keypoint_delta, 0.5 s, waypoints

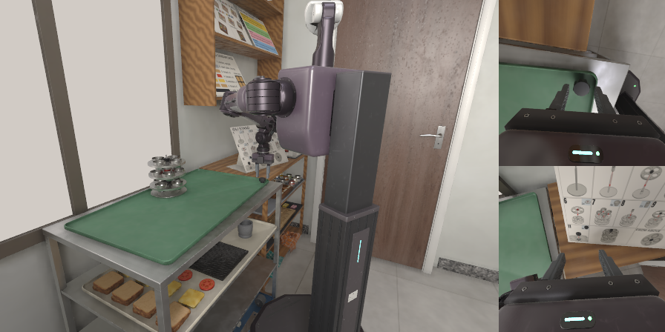R 94 248 1490, -42 85 32, 60 0 80, 64. L 76 420 1313, 0 100 -1, 91 0 -41, 48. Base. Camera 464, 0 27 96, 100 -1 0

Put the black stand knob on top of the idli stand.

R500500500500500499499500500 L500511499480500510519500492 B500500500
